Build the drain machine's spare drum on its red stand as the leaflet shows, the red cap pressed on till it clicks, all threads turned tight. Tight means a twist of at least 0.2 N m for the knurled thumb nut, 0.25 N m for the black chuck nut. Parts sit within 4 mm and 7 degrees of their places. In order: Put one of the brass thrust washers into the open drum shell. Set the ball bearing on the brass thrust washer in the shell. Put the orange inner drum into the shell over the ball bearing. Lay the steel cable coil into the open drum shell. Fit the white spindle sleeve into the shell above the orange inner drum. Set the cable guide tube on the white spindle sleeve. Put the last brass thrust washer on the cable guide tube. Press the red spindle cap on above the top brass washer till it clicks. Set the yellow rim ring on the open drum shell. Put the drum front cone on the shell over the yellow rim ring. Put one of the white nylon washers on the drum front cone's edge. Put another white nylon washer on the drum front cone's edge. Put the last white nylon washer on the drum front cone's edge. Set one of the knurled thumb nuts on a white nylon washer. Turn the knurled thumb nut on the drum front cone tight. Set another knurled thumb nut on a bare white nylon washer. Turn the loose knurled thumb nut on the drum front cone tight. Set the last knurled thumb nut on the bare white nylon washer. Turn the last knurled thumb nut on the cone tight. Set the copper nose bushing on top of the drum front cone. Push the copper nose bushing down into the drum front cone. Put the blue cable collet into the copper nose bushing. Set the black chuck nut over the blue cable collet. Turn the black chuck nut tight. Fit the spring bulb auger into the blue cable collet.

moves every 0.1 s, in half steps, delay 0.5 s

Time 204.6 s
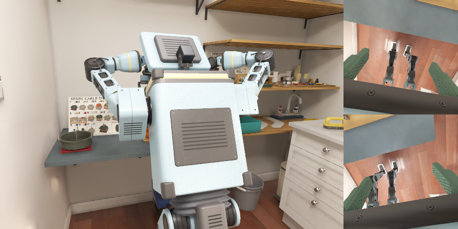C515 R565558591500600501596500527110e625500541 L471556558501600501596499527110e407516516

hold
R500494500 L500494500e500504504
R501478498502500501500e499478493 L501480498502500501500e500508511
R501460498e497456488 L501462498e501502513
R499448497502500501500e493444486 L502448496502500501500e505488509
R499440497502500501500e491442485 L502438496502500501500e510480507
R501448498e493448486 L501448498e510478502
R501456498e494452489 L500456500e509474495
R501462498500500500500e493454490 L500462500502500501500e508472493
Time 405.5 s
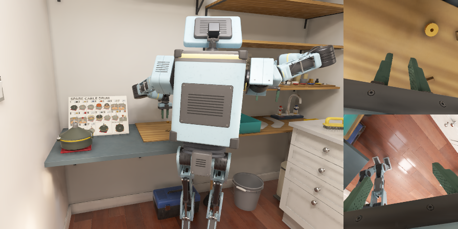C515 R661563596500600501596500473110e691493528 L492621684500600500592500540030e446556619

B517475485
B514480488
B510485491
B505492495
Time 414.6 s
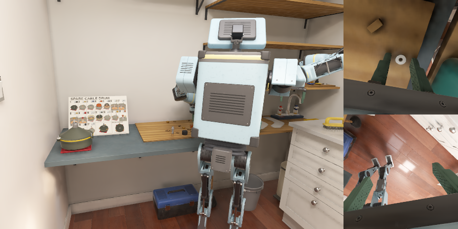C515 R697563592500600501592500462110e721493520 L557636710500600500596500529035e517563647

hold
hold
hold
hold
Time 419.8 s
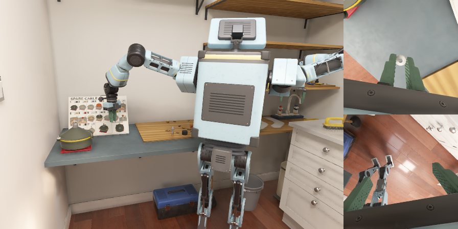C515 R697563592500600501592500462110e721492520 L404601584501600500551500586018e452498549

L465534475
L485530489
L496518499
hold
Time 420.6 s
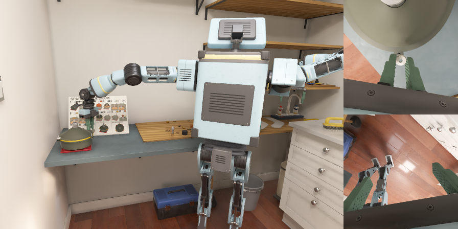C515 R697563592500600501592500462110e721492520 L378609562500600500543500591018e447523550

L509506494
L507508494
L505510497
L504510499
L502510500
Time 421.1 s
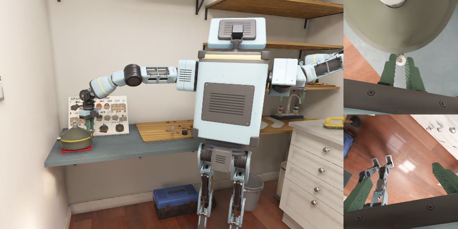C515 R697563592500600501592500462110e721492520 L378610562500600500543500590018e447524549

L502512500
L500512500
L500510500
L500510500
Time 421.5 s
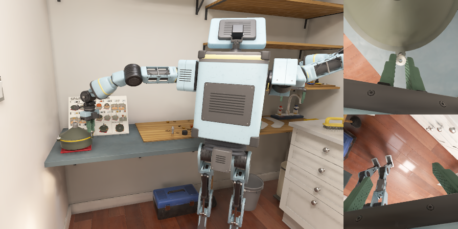C515 R697563592500600501592500462110e721492520 L379611561500600500543500590018e448523548

L500510500
L500512500
L500512500
L500512500
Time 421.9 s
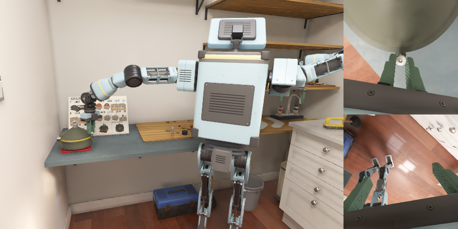C515 R697563592500600501592500462110e721492520 L380613560500600500542500591018e448525548

L500508500
hold
hold
L500502500500500500510
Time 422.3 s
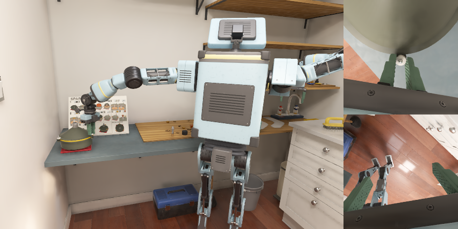C515 R697563592500600501592500462110e721492520 L380616560500600500542500591018e448527548

L500502500500500500509
hold
hold
L500490500
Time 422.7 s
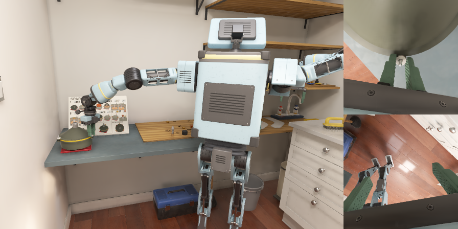C515 R697563592500600501592500462110e721492520 L380617560500600500542500591018e448528549

L500474500
L506456507500500500513
L520440522500502500500
L537440542502506500500
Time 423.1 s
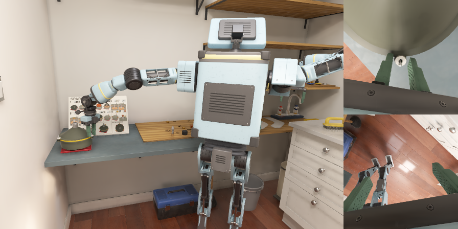C515 R697563592500600501592500462110e721492520 L380618560500600500542500591028e448529549

L555456565501508498500
L567474581500510498500
L571490588500512500500
L571500588502514500500
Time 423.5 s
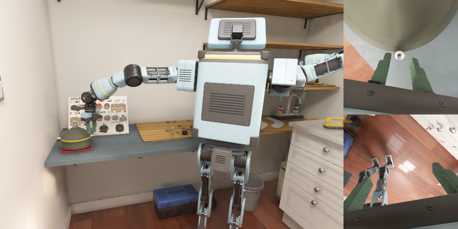C515 R697563592500600501592500462110e721492520 L380611562500600500543501590040e448524547

L571506588501514498500
L570508586500516498500
L573508587500516500500
L573510587502516500500
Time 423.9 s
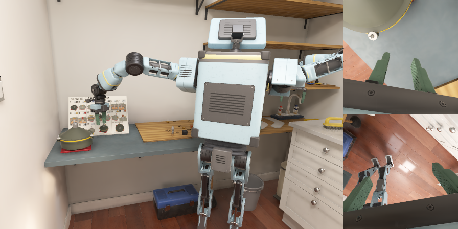C515 R697563592500600501592500462110e721492520 L393602576500600499549501587040e450508546

L571510588502516500500
L568510586500516500500
L570510586500516500500
L571510588500516498500
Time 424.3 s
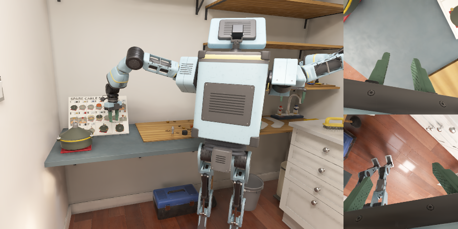C515 R697563592500600501592500462110e721492520 L408603595500600499558501581040e450501552

L570510586500518498500
L571510588502518500500
L571510588502516500500
L570510586500516500500
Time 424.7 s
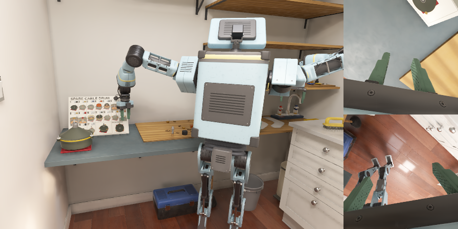C515 R697563592500600501592500462110e721492521 L423605614499600500568501574040e449498562

L570510586500518500500e495542557
L571510588500518500500
L571510588500516500500
L570510586500516500500
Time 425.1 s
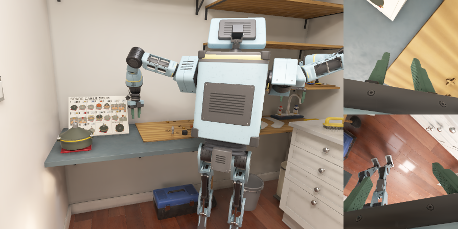C515 R697563592500600501592500462110e721492521 L439608633500600500577500564040e448500575

L571510588502516500500
L571510588502516500500
L571510588500516500500
L570512586500516500500
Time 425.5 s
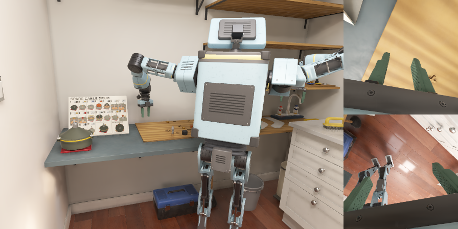C515 R697563592500600501592500462110e721492520 L454610652500600500584500554040e447508588

L570514586500514500500
L568518586502514501500
L570526586502514501500
L564534577500510500500e562552571
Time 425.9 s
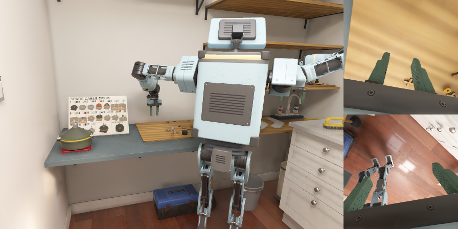C515 R697563592500600501592500462110e721492521 L469612671500600500590500544040e450520603

L552544563500508500500
L534546545
L518538522
L505526505
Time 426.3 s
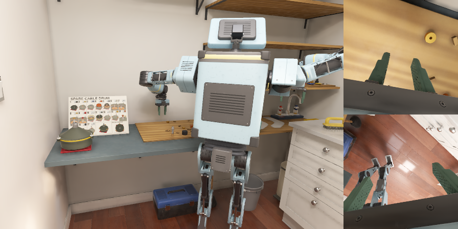C515 R697563592500600501592500462110e721492520 L485615689500600500594500534040e458535618

L500514500
hold
hold
L500498500500502500500
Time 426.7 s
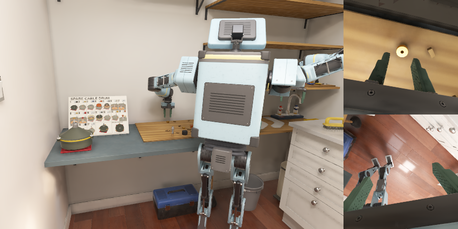C515 R697563593500600501592500462110e721493520 L495624701500600499596500529040e471545631

hold
hold
L500510498
L500522498
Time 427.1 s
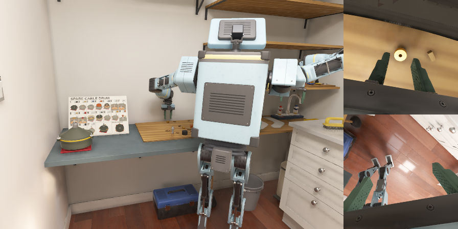C515 R697563592500600501592500462110e721493520 L495627701500600500596500529040e473547632

L500528498
L500528498
L500524498
L500516500
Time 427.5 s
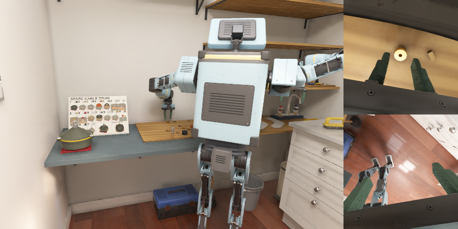C515 R697563592500600501592500462110e721493520 L495627701500600500596500529040e473547632

L500508500
hold
L500500500
L500500500500500500472
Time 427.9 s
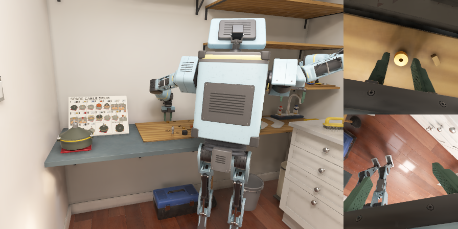C515 R697563592500600501592500462110e721493520 L495633701500600499596500529040e474549633

hold
hold
hold
hold
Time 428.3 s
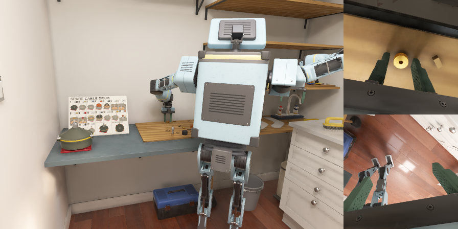C515 R697563592500600501592500462110e721493520 L495634701500600500596500529040e475550633

hold
L498482499
L494464493500498500500
L480446478500492500500
L467442459500486500500
L450446438500478500500
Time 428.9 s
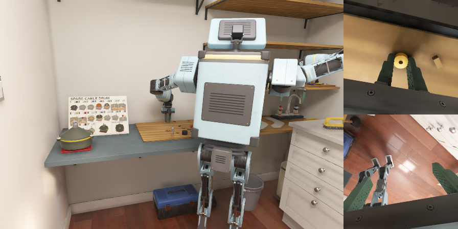C515 R697563592500600501592500462110e721493520 L495634701500600500596500529023e475550633

L439456424500472500500
L433466419500470498500
L432472416498468499500
L432480416498466499500
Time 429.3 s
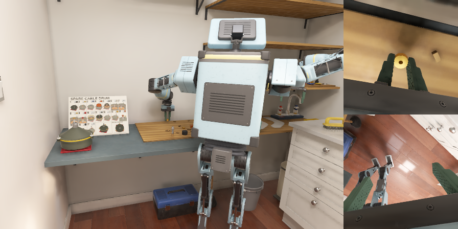C515 R697563592500600501592500462110e721493520 L493628699500600500595500531023e470546630

L430484416500464500500
L432486416500464500500e476434434
L432484416498464500500e480444435
L435486419498464500500e487446437
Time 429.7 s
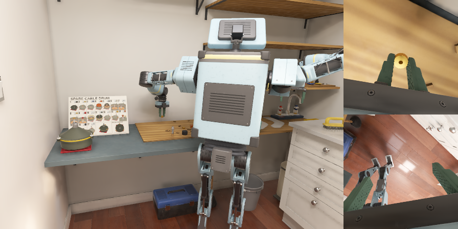C515 R697563592500600501592500462110e721493520 L481618684500600501588500548023e457534616

L434486421500464500500
L435490419498464500500
L437484425500464500500
L439486424500464500500
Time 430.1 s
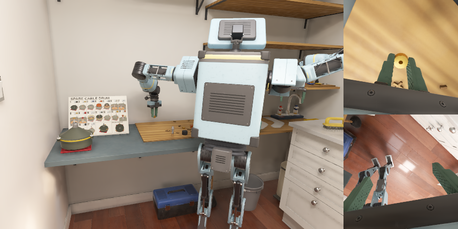C515 R697563592500600501592500462110e721493520 L466614666500600501572500569023e449519602

L439486424500464500500
L439486424498464500500
L439488424498464500500e504478448
L439488426500464500500
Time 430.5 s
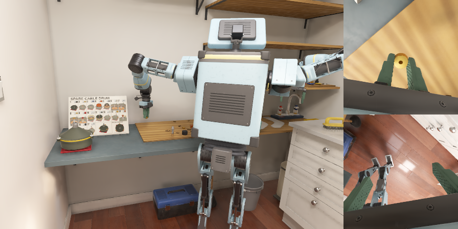C515 R697563592500600501592500462110e721493520 L452611649500600500551500586023e447507589

L439488424500462500500
L438486422500464500500
L436486423500464500500
L436486423498464500500
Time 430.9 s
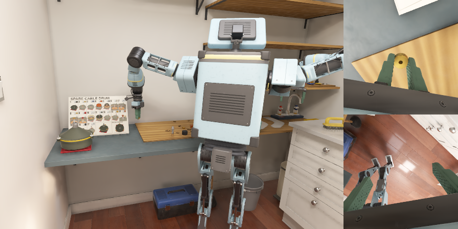C515 R697563592500600501592500462110e721493520 L438608632500600500526500597023e448499578

L436486423498464500500
L435486419500464502500
L433486417500464502500
L430486416498464500500
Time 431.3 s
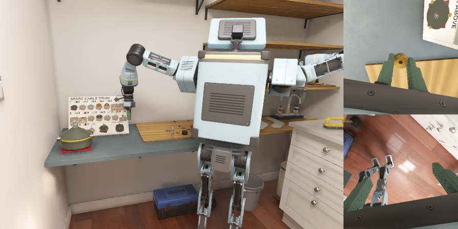C515 R697563592500600501592500462110e721493520 L425605616500600500498500600023e449496567

L430488416498466500500
L430490416500468502500
L430492416500468502500
L430498416500470500500
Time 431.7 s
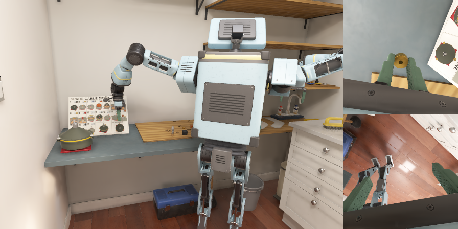C515 R697563592500600501592500462110e721493520 L411602599500600500471500596023e451496558

L433506419498472500500
L442520432499480502500
L454532447499486502500
L472534470e492564500
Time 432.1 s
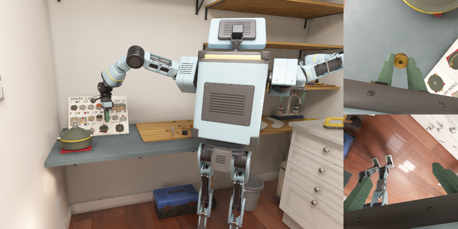C515 R697563592500600501592500462110e721493520 L396600580500600500448500585023e451500551

L489530488
L498518499
hold
L500498502500500500500
